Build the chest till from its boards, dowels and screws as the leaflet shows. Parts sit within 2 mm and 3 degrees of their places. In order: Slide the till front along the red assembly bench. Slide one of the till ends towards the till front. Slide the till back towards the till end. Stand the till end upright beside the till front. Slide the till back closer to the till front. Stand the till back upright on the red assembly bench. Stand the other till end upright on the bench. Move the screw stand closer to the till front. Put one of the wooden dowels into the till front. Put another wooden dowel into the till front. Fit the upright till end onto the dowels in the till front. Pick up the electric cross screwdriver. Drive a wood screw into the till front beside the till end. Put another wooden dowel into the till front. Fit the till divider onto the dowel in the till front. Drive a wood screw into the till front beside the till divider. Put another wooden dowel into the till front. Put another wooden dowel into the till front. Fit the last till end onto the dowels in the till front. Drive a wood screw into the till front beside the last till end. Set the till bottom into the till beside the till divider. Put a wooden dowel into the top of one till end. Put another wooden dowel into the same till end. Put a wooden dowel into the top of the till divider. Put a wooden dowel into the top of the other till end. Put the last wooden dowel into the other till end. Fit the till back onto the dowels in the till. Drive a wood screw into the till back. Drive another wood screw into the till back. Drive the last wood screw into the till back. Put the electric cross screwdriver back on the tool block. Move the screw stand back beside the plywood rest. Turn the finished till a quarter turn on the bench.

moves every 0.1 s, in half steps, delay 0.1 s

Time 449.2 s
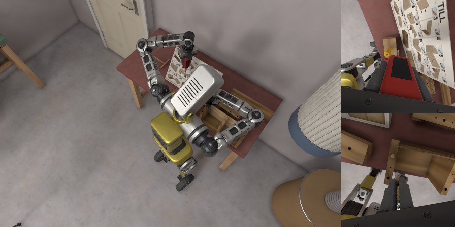C565 R557843426501600500598499479006e612781378 L522796486497600500594502535042e457767495

R472510499
R488506500502498501500
hold
hold
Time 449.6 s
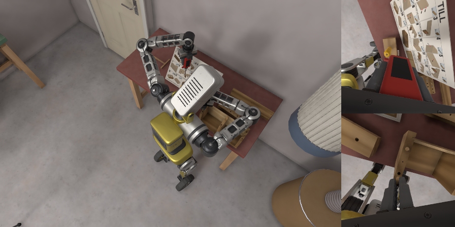C565 R551845425500600500599500484006e609782383 L523796486497600500594502535042e457767495

hold
R501506498
R502514497
R500520496
R502526497
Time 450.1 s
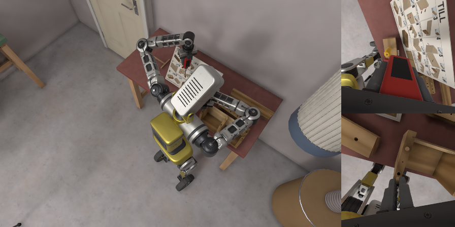C565 R551846425500600500599500484006e609783382 L523796486497600500594502535042e457767495

R501526498
R501522498
R500514500
R500510500
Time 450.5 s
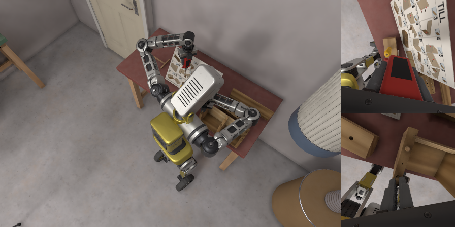C565 R552851425500600500599500484006e609786382 L523796486497600500594502535042e457767495

R498508499497498501500
hold
hold
R499504497
